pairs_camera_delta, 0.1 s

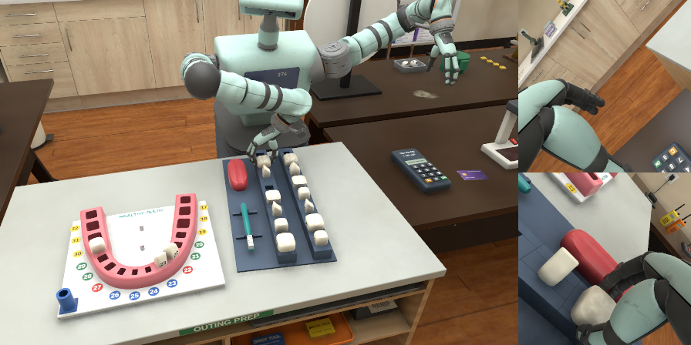R 13 -36 1223, 0 82 58, -99 8 -12, 37, tips 13 13 104, 18 64 105, 3 63 105. L 511 -278 1152, 0 81 58, -26 -56 79, 81, tips 13 10 103, 18 -89 104, 3 -90 105. Base. Camera 733, 0 -81 -58

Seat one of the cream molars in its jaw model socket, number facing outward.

R: position x=+0 y=+1 z=+0 grip=-17 thumb thumb_x=+1 thumb_y=+17 thumb_z=-3 index index_x=-1 index_y=-9 index_z=-1 middle middle_x=+0 middle_y=-3 middle_z=-2 | L: position x=+0 y=+0 z=+0 | base forward=+0 left=+0 turn_left=+0.0
